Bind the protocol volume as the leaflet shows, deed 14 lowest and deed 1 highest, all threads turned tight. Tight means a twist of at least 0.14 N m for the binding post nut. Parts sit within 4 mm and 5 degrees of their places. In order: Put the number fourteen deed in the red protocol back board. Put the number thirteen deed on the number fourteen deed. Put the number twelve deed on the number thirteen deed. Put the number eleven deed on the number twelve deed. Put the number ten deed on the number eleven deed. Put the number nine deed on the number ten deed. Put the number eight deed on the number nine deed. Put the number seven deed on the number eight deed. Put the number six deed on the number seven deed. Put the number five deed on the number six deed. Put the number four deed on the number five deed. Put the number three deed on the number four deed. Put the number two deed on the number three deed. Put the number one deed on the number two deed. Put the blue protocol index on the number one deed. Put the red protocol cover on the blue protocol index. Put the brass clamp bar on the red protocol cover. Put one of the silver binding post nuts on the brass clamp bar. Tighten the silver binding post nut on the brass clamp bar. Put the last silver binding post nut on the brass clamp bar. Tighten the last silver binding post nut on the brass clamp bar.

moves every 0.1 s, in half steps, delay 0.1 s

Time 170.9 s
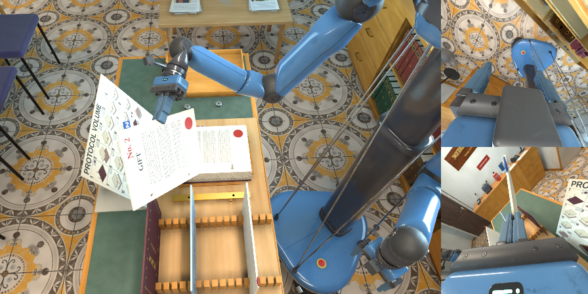C556 R457679397473526407422550537005e545697443 L601736307500600500453500588094e653703363

R520534577482518475500
R522540571482518475500
R527548567480518476500
R530552565479518474500
R533554562481516473500
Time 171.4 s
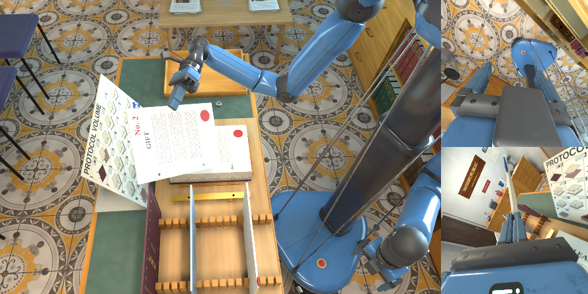C556 R464691417462517409443573537005e559703447 L601736307500600500453500588094e653703363

R535556557481516473500
R538560553479516474500
R540562552479516474500
R540562550481514473500
R541564547481514473500
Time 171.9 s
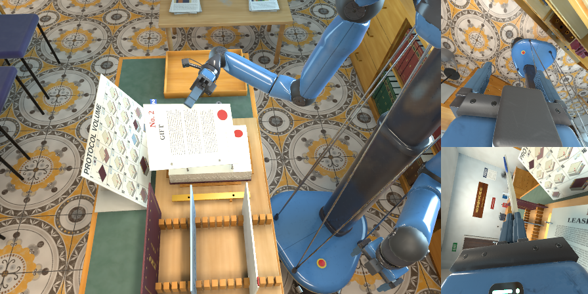C556 R474708432452512413469591529005e573705446 L601736307500600500453500588094e653703363

R541568545481516473500
R540572543481516473500
R537572538482512475500
R532570531484510479500
R522562523489508485500
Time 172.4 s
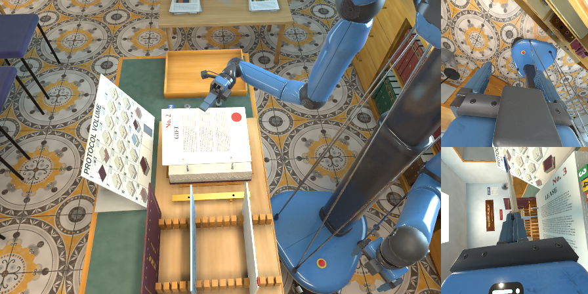C556 R485728443444510418495599516005e579706443 L601736307500600500453500588094e653703363

R513552514494506492500
R507536506496502495500
R503524501
hold
R500502500
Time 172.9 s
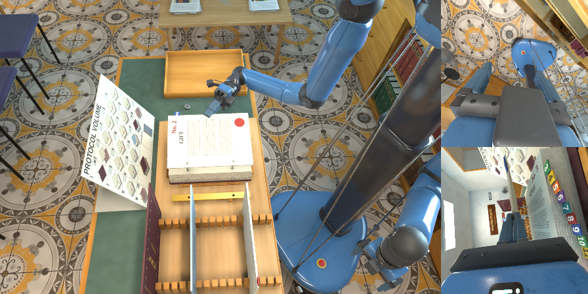C556 R487737445442510419499599513005e579706444 L601736307500600500453500588094e653703363

hold
hold
R501500502
R501506502497500499500
R500510500
R500512500
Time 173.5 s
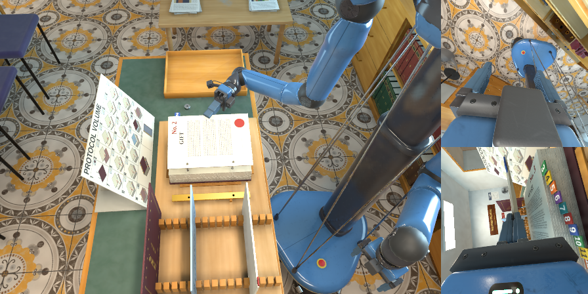C556 R487739445442510419500599513005e578706445 L601736307500600500453500588094e653703363

R500512500
R502512499
hold
R500500500
hold
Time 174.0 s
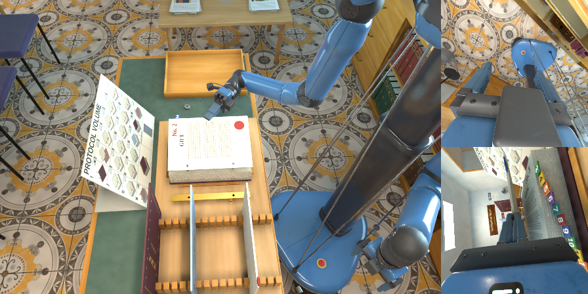C556 R486742445442510419500599513005e577706445 L601736307500600500453500588094e653703363

hold
R500514500496500502500
R500530500496500500500
R500530500496500500500
R500522500498500501510
R500512500
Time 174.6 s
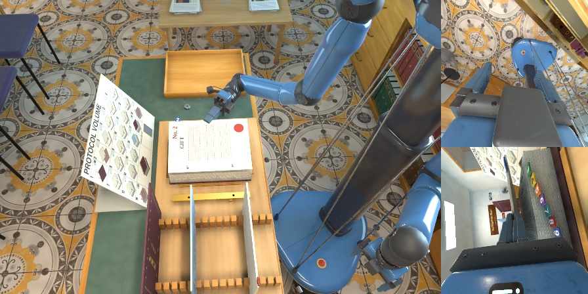C556 R486747445442508419499599511005e574706448 L601736307500600500453500588094e653703363

hold
R502498499
hold
hold
hold
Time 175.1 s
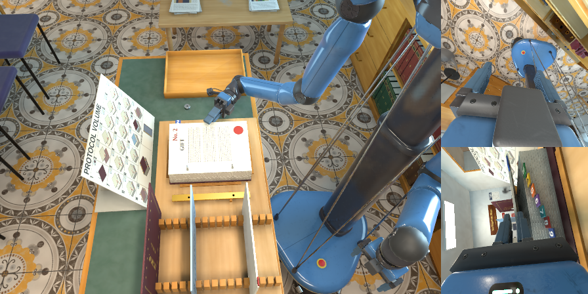C556 R486748445442508419499599511015e574705448 L601736307500600500453500588094e653703363

hold
R499498512
R500498524
R500500533
R500496533
R501476517503496503500
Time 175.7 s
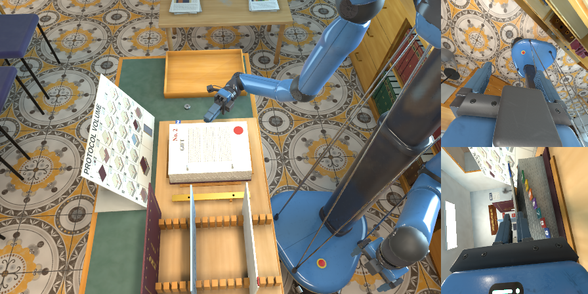C556 R486748452442508419499599510015e571705452 L601736307500600500453500588094e653703363

R507460492508492507500
R515452465511486515500
R522452442516482519500
R524456427517478523500
R525462425517478523500
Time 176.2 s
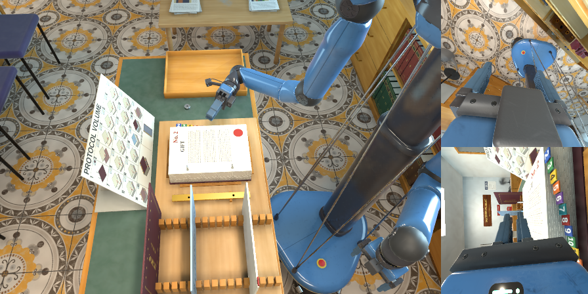C556 R490736441453511412483596522015e578706445 L602736307500600500453500588094e653703363

R524464423517478523500
R524464423517478523500
R524466423515478524500
R525466425515478524500
R524468423517478523500
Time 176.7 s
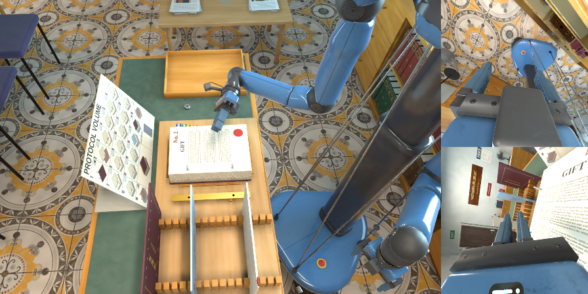C556 R497726420469518407457585531015e586707438 L601736307500600500453500588094e653703363

R524468423517478523500
R524468423517478523500
R524470423517478523500
R524472423515478524500
R522472424515478524500
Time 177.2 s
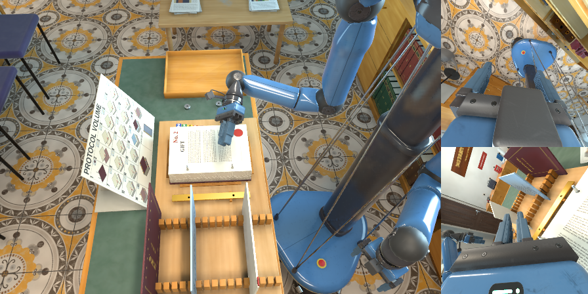C556 R504718398483529406433567532015e592706438 L601736307500600500453500588094e653703363

R522472424517478523500
R522474424517478523500
R522474424515478524500
R521476422516478526500
R521478422518478525500
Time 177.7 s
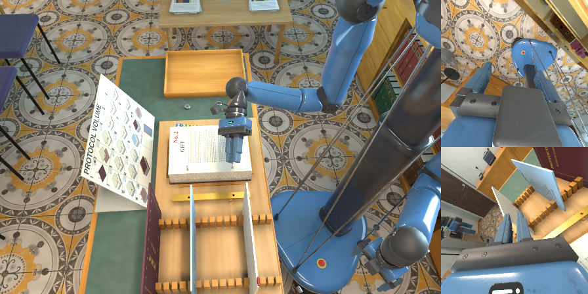C556 R510711376495542409414544525015e590706440 L601736307500600500453500588094e653703363

R521478422517478523500
R519480421517478523500
R520484420517478523500
R520486420517480523500
R520486418517480523500
